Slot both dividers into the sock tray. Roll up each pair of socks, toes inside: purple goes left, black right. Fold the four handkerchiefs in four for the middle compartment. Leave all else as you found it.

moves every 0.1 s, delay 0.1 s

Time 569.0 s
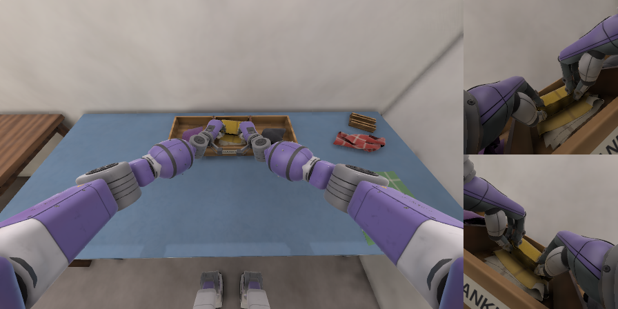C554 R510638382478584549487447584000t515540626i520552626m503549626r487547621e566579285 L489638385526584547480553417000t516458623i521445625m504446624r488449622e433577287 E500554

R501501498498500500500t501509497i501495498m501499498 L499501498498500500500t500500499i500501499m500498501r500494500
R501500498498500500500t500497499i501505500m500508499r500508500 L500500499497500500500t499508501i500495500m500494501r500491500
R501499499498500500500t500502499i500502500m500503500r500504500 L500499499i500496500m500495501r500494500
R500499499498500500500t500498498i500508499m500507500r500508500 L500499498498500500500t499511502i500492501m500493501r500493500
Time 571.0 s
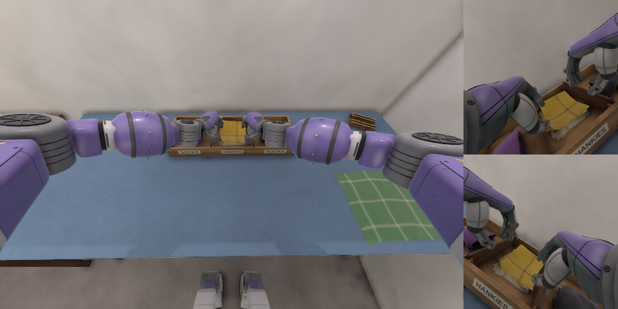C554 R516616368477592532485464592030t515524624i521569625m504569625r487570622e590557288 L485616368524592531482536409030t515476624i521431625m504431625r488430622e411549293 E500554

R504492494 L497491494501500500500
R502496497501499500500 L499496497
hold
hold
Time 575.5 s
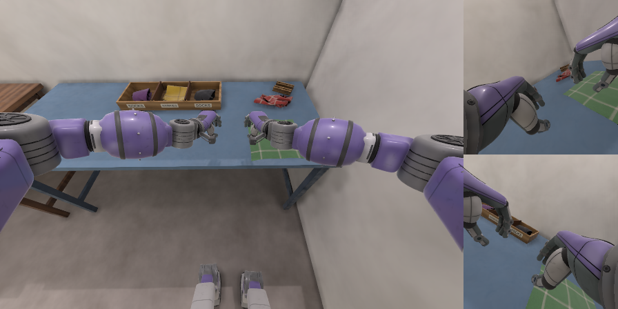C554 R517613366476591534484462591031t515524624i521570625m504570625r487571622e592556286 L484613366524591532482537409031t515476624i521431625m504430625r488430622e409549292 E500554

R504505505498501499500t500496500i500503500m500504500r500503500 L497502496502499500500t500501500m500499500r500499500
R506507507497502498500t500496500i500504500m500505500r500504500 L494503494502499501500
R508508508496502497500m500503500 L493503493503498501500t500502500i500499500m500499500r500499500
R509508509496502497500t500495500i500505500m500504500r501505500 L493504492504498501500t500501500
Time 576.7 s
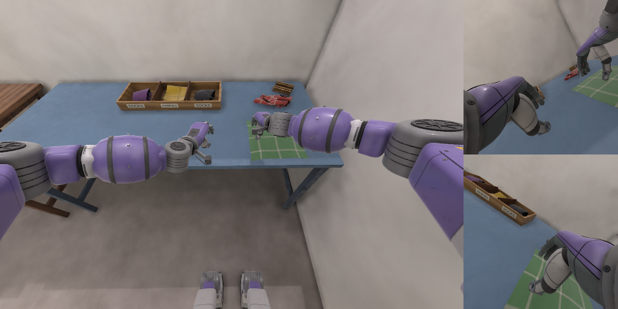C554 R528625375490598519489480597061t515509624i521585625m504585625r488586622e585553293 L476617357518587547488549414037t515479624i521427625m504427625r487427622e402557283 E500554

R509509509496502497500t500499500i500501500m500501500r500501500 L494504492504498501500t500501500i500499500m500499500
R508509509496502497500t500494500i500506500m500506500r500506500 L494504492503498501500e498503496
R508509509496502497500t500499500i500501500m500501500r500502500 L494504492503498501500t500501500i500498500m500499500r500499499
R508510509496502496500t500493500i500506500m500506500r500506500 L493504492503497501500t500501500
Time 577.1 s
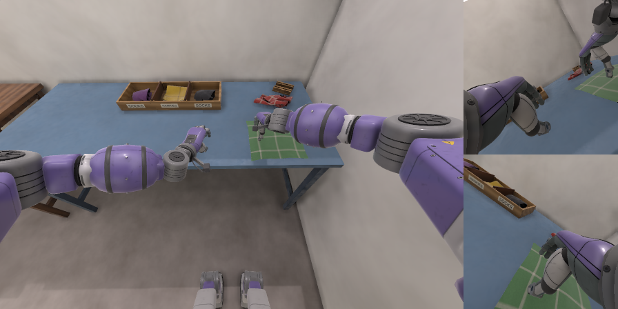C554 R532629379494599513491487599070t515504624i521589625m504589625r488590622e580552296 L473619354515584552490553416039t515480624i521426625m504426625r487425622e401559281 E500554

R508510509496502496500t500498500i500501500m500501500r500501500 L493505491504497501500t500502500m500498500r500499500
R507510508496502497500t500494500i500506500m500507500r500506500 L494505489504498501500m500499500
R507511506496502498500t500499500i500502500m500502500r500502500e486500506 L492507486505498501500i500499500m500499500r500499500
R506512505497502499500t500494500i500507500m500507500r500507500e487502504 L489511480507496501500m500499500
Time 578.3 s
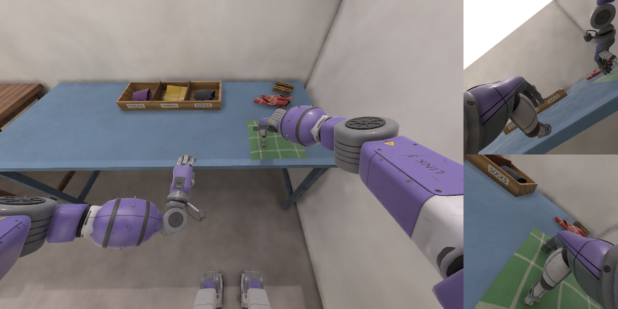C554 R538643385499600501496499600096t515491624i521603625m504603626r487604622e564558300 L461631330501565576499576435046t514484624i521423625m504423625r487422621e400574266 E500554

hold
R500500500
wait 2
R500501500
R500502500
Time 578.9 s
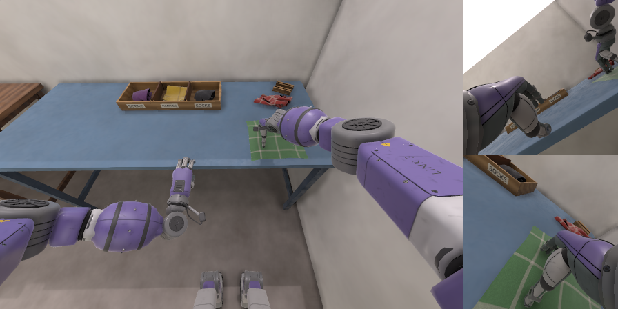C554 R538644385500600501496499600096t515490624i521602626m504603626r487604621e563558299 L460632329500564577500577436046t514484624i521423625m504423625r487422621e401575265 E500554

R500502500
R500502500
R500503500
R499503500
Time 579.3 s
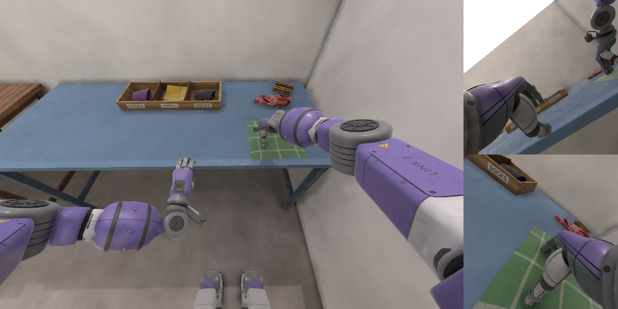C554 R538645385500600501496499600096t515490624i521602626m504603626r487604621e562559299 L460632329500564577500577436046t514484624i521423625m504423625r487422621e401575265 E500554

R494503499
R489503498
R484503497
R479503495t501500500
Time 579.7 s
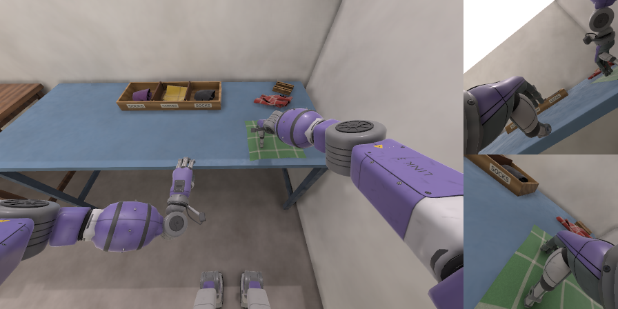C554 R534645385500600502496498600096t514490624i521602626m504604625r487604621e560560300 L460632329500564577500577436046t514484624i521423625m504423625r487422621e401575265 E500554

R477503495t502500500
R477503495
R477503495499500500500
R476503495t503501500
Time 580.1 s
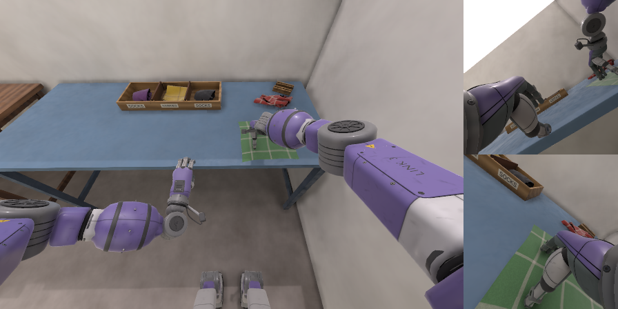C554 R524645383500600502496498600096t514490623i521602626m503604625r487604621e556560300 L460632329500564577500577436046t514484624i521423625m504423625r487422621e401575265 E500554

R476503495
R476502494m501499500
R477502494
R477502495
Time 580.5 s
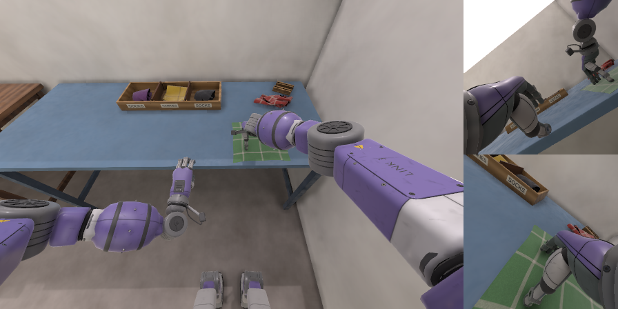C554 R515645381500600501496499600096t516490623i521602626m504604625r487604621e550561300 L460632329500564577500577436046t514484624i521423625m504423625r487422622e401575265 E500554

R478502495m501499500
R477502493500501500500t501501500m501499501
R478502492t501502500
R478502492t501504501
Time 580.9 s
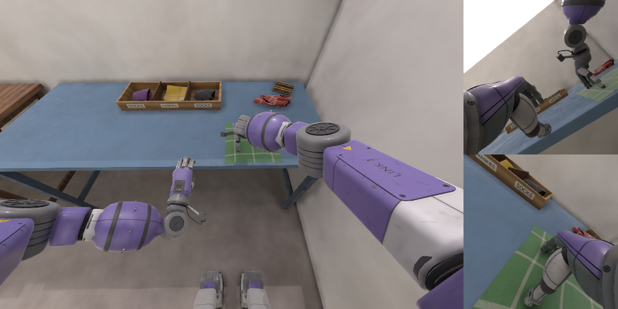C554 R505645379500600502497498600096t516491623i521602626m504605625r487604621e545562300 L460632329500564577500577436046t514484624i521423625m504423625r487422621e401575265 E500554

R478503491499500500500
R478503490m501498500
R478503490
R478503490m501497500
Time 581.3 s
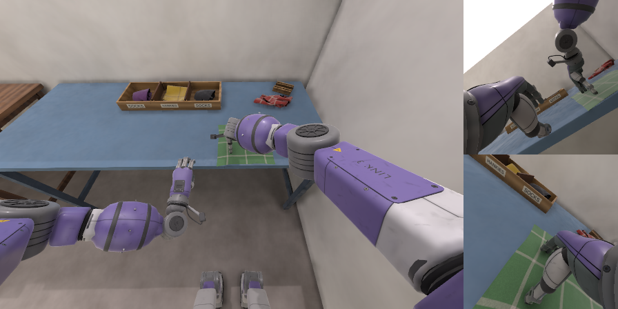C554 R496645375500600501497499600095t515493624i521602626m504604625r487604621e540562299 L460632329500564577500577436046t514484624i521423625m504423625r487422621e401575265 E500554

R478503491
R479503491m500498501
R479502491t502501500
R481502492500501500500
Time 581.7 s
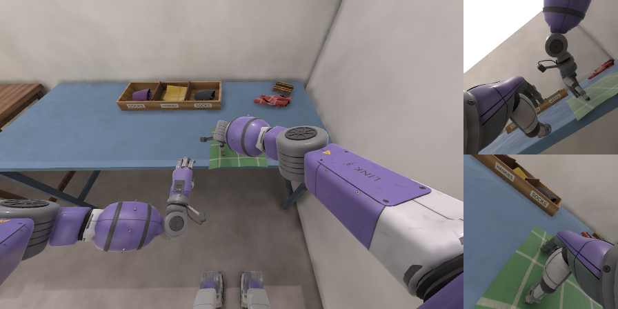C554 R487645372500600501497499600094t515494624i521602626m504604625r487604621e534563298 L460632329500564577500577436046t514484624i521423625m504423625r487422622e401575265 E500554

R485502493
R489503495
R495503497
hold
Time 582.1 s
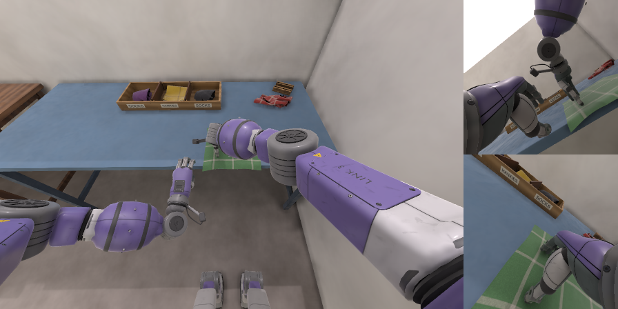C554 R482645370501600502498498600094t516494624i521602626m504603625r487604621e530563297 L460632329500564577500577436046t514484624i521423625m504423625r487422621e401575265 E500554

hold
Rm500499500
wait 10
Rm501499501
hold
hold
hold
Rm501499500
hold
hold
hold
Rm500499500
hold
hold
hold
hold
hold
hold
hold
Rt501500500
R500502499m500499501
R500502496t501500500
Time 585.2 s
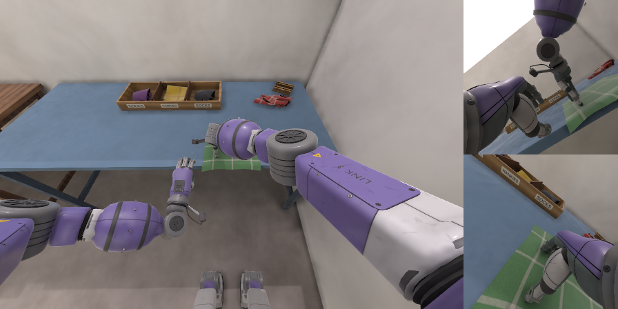C554 R482645370500600501498499600094t516494624i521602626m504604625r487604621e530563297 L460632329500564577500577436046t514484624i521423625m504423625r487422621e401575265 E500554

R501502493t500500499
R501502493499500501500t499500500
Rm500497500
Rt499498501
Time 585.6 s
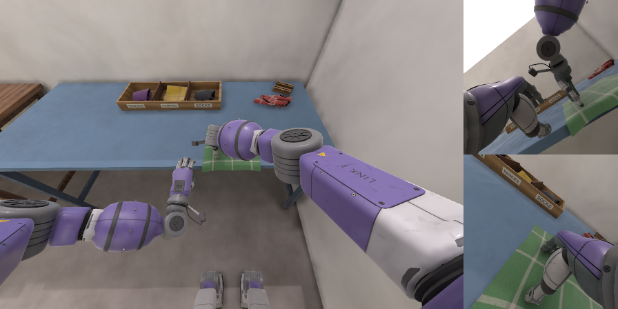C554 R482645368500600501498499600094t515494623i521602626m504605625r487604621e533563297 L460632329500564577500577436046t514484624i521423625m504423625r487422621e401575265 E500554

Rt500497500
Rt500496500
hold
Rm500497501
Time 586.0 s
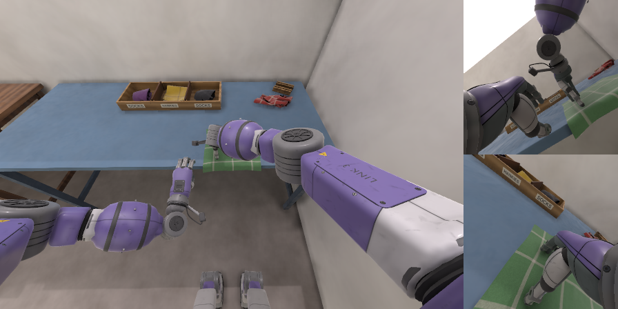C554 R482645368500600501498499600096t515490624i521602626m504604625r487604621e533563297 L460632329500564577500577436046t514484624i521423625m504423625r487422621e401575265 E500554

hold
R501501499t500501501i500501500r500499500
R501494498500500500500m500497501 L499500501
R504486498501500500500t500503501i500499500m500496500r500498500e518499504
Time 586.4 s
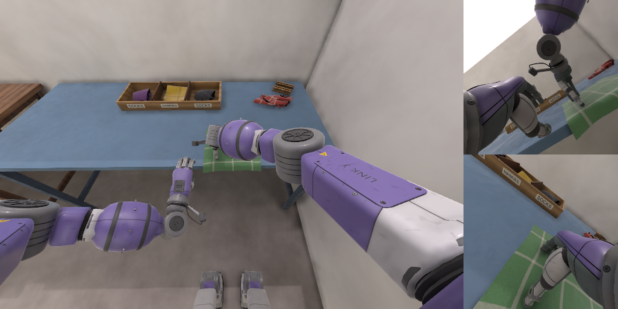C554 R482644367500600501498499600096t515490624i521602625m504602626r487603621e535563298 L460632329500564577500577436046t514484624i521423625m504423625r487422621e401575265 E500554

R510480496504500500500t500507502i500498501m500499500r500494500 L500500501500501500500
R516481492507500500500t500513503i500494502m500498500 L502501501
R522486488510500500500t500501500i500499500m500501500r500497500 L502501501
R527492484512500500500t500501500i500498500m500499499r500498500 L502500501i500499500
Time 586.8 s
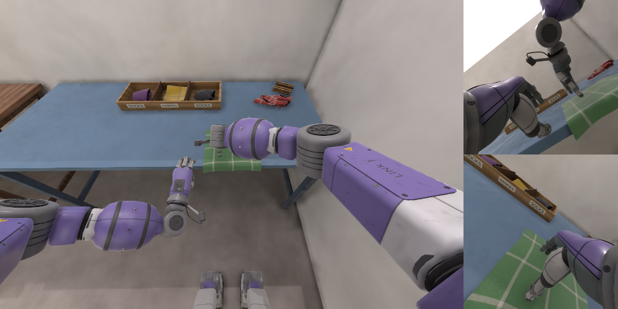C554 R489636365500599512498488599084t515500626i521598627m504600626r487598621e550562299 L461632330501564577499577436046t514484624i521423625m504423625r487422621e401575266 E500554

R529494482512501500500t500495498i500502499m500499499 L502500501
R529494482512501500500t500500499i500498499m500496500r500497500e537503492 L503501501
R528495483512500500500t500501499i500497499m500495500e533502491 L503501501
R528496483512500500500t500503499i500496499m500495500r500496500e532504488 L502501502
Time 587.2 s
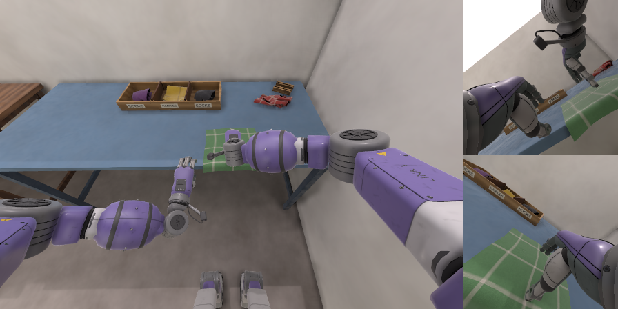C554 R501633358500595531498469595084t515498625i521596625m504596625r487595621e567563296 L462632330501564577499577436047t514484624i521422625m504423625r487422621e402576266 E500554

R528497483513501501500t500504500i500495500m500495500e529506486 L503502502
R526499483513501500500t500505500i500494500m500495500r500495500 L504503503t501501500m500499500r500499500
R521505483512500500500t500502500i500498500m500499500 L506504504
R518509484512500500500t500507500i500496500m500499500r500495500 L508506505501500500500
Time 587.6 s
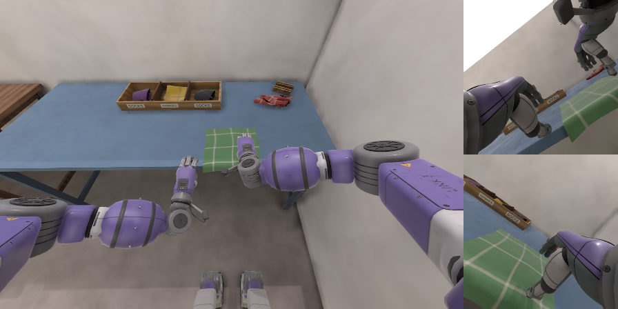C554 R512632351500588548499452588073t515502624i521590625m504591625r488590621e578567290 L464634332501564577499577436047t515484624i521422625m504422625r487421621e404577267 E500554

R517511484512501500500t500502500i500496500m500497500r500497500 L509508506
R517511485512501500500t500505500i500494500m500495500r500495500 L509507506501500500500
R517512484512500499500t500505500i500495500m500495500r500496500 L509507506501500500500
R517512484513500499500i500494500m500495500r500495500e503512488 L509507506501500500500
